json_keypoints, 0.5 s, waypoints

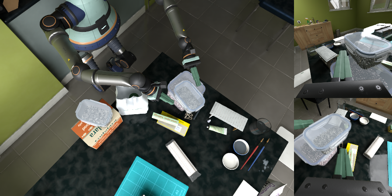R 735 -125 946, 65 32 -69, 43 -90 -2, 0. L 779 44 939, 82 -53 -22, -55 -84 -1, 0. Camera 838 -451 1841, -22 28 -94, 76 64 1
{"right": {"points": [656.8, -164.2, 1028.9, 730.6, -116.5, 946.6, 739.1, -134.5, 946.2]}, "left": {"points": [681.3, 107.9, 965.0, 773.9, 35.5, 938.9, 784.9, 52.2, 939.2]}}

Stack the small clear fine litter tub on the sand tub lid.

{"right": {"points": [675.3, -154.0, 996.7, 749.1, -106.2, 914.4, 757.7, -124.2, 914.0]}, "left": {"points": [692.0, 88.6, 937.3, 784.4, 17.4, 907.1, 795.4, 34.4, 907.5]}}
